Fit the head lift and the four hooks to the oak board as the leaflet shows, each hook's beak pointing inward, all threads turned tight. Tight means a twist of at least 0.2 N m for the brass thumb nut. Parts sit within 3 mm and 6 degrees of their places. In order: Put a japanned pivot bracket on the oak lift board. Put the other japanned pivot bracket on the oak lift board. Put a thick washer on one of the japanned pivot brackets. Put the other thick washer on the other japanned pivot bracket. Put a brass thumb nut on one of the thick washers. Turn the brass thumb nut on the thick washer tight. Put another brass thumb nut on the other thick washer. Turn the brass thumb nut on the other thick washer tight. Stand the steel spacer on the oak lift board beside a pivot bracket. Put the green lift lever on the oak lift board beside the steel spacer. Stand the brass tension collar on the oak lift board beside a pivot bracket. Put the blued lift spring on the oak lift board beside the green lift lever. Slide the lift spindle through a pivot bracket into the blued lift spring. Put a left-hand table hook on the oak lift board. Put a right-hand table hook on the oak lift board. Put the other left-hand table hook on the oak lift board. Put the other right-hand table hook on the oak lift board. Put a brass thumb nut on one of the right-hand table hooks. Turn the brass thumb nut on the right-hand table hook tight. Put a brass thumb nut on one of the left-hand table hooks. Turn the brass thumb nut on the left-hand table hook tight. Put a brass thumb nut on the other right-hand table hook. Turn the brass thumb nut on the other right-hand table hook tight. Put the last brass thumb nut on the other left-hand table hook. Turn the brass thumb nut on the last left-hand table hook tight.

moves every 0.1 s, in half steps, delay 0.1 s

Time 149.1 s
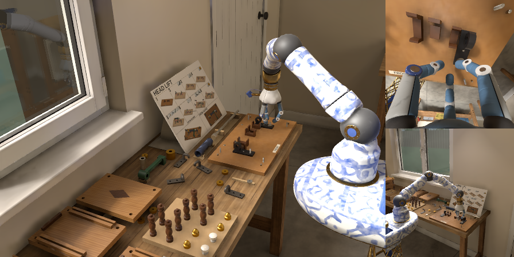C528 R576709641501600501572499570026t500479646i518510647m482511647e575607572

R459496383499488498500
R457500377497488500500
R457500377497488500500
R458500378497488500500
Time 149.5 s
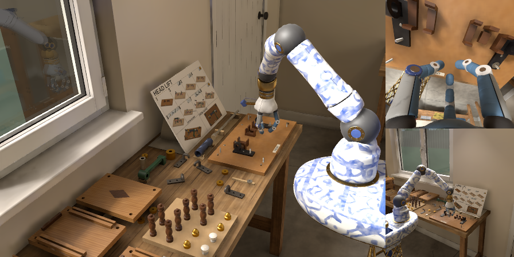C528 R567708616501600501565499576026t500479646i518510647m482511647e572594555

R457500380498488501500
R457500380498488501500
R458500378499488498500
R457500377499488498500
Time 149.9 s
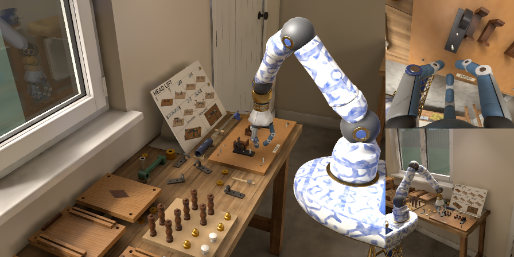C528 R558708592500600501559499581026t500479646i518510647m482511647e574585538

R458500378497486500500e508482431
R461504384497488500500
R463508393498490501500
R469518416498492501500
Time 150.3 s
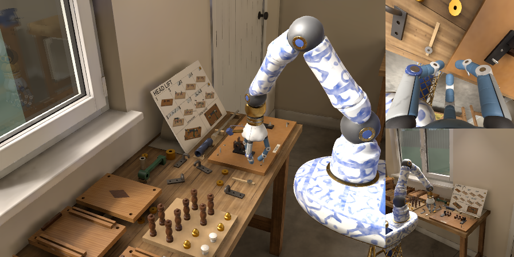C528 R548708563500600501550499587026t500479646i518510647m482511647e576581523

R478524440497494500500
R489524468497496500500
R495520488
R499512498
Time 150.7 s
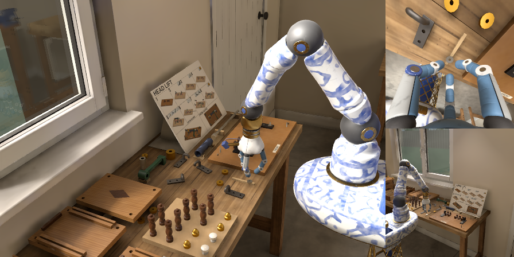C528 R544713551500600500546500589026t500479646i518510647m482511647e574582517

hold
hold
hold
R501504502
R501512502
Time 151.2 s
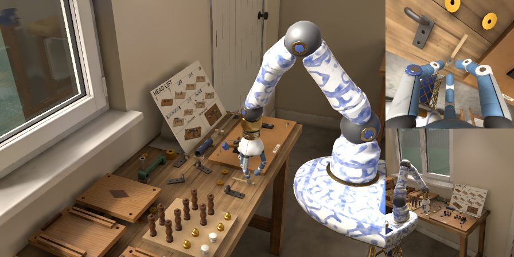C528 R544714551500600500547500589026t500479646i518510647m482511647e573583518

R501522504
R501528504
R500526503
R500518503
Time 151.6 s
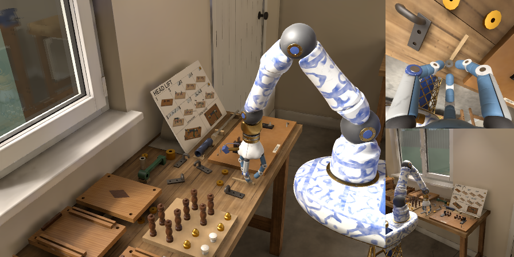C528 R545719552500600500546500589026t500479646i518510647m482511647e569585520

R500510500
R500502500
hold
Rt500502500i498499500m502498500
Rt500504500i496498500m504497500
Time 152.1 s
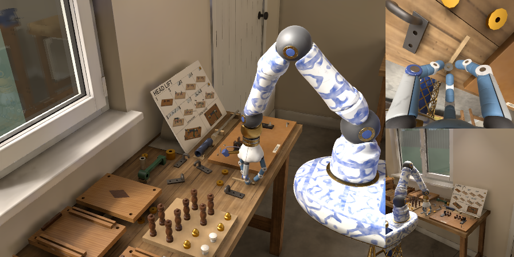C528 R545721552500600500547500589026t500479646i518510647m482511647e568587521

Ri496498500
Rt500504500i496498500m505498500
Rt500504500i496498500m505498500
Rt500504500i496498500m505498500
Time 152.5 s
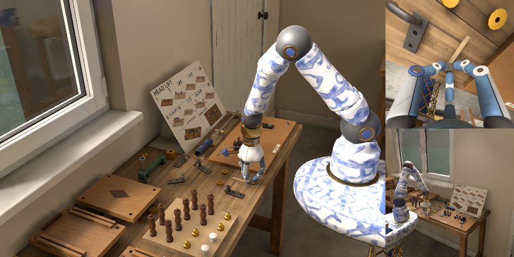C528 R545721552500600500547500589017t500483646i514508647m486508647e568587521

Rt500504500i495497500m504497500
Ri498499499m501499499
Rt500502499i496498497m504497497
Rt500504498i493496496m508496496
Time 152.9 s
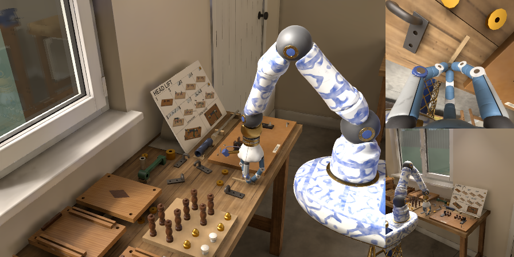C528 R545721552500600500547500589008t500488646i510506647m490506647e568587521

hold
hold
R500492500m506497497
R502482506500496500500
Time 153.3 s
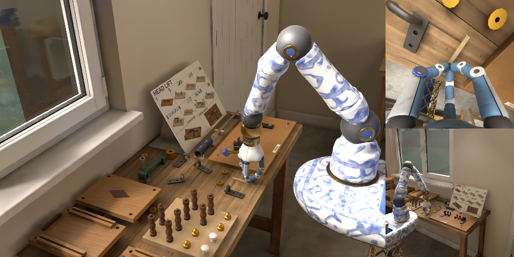C528 R545721552500600500547500589005t500489646i509505646m491505646e568587521

R503470526501482502500
R507464549500466500500
R511464582500444500500
R515468608502426499500
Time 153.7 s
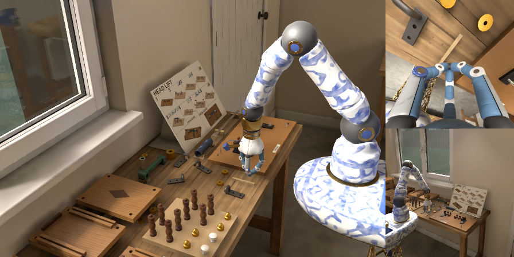C528 R545715558500600500534500594005t500489646i509505646m491505646e572584523

R516472622502416499500
R516478622502414499500
R515488605500426500500
R510498580501442502500
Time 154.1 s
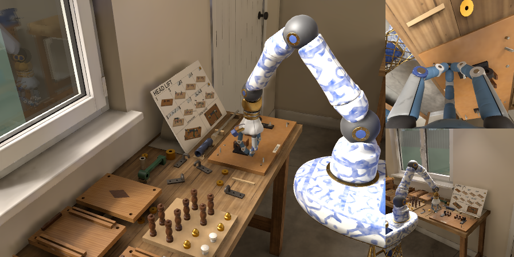C528 R548710580500600500482500598005t500489646i509505646m491505646e576584539

R506506547501466502500
R502510522502484499500
R501506507
hold
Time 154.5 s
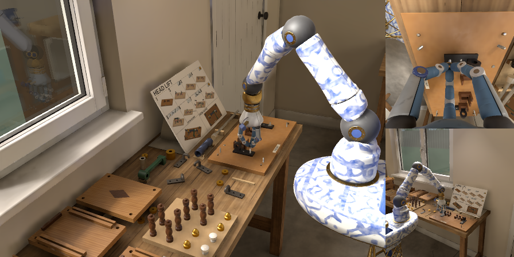C528 R550710595500600499448501585005t500489646i509505646m491505646e577587548

R500500500501500502500
hold
hold
hold
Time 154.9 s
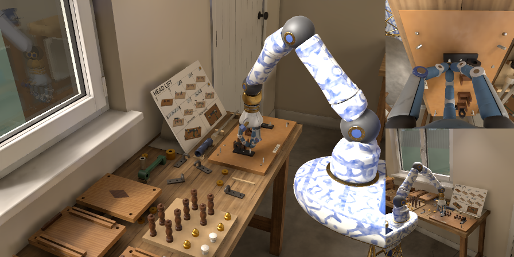C528 R550710595500600500446500584005t500489646i509505646m491505646e577587548

R500504500
R499508498502500499500
R499510498
R500510500
R500510500
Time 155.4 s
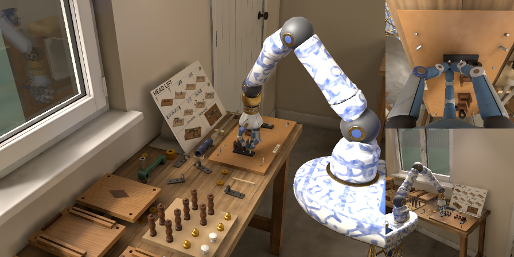C528 R550712595501600501446500584005t500489646i509505646m491505646e576587548

R500512500
R500512500
R500510500
R500510500
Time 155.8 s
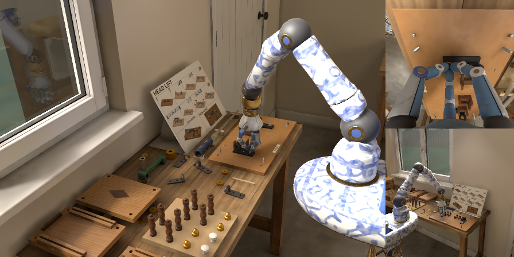C528 R550715595501600501446500584005t500489646i509505646m491505646e575589549

R500510500
R500510500
R500508500
hold
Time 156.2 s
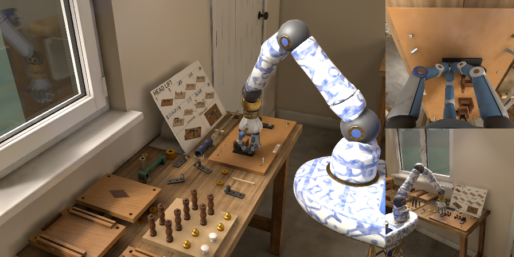C528 R550717595501600501446499584005t500489646i509505646m491505646e574590550

R500500500
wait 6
Rt500501499i497499498m503499498
Rt500495500i504502500m496503500
Rt500491501i508505501m491505501
Rt500491501i509506501m491506501
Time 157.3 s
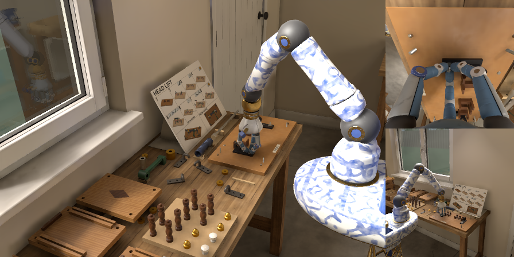C528 R550717595501600501446499584009t500486646i511506645m490506646e574590550

Ri506504501m494504501
hold
hold
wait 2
R500490500
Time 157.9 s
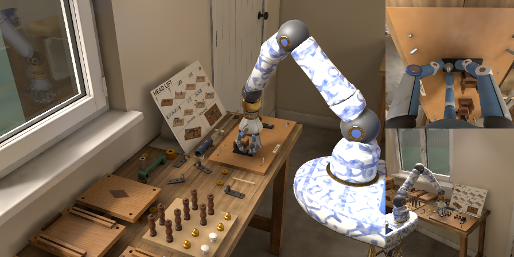C528 R550717595501600501446499584026t500479646i518510647m482510647e574590550

R497480497500498500500
R487472487500490500500
R473470473500478500500t500497500i503501500m497501500
R450476450499458498500i503502500m496502500
